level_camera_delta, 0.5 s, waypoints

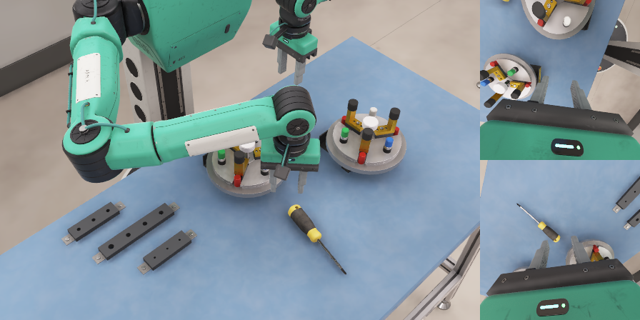R 92 918 745, 0 100 0, -100 0 7, 44. L 116 892 1069, -1 100 -1, -66 0 75, 44. Base. Camera 1116, 0 75 66, 100 0 0

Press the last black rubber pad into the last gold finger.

R500500500 L502501501500500500500 B500500500
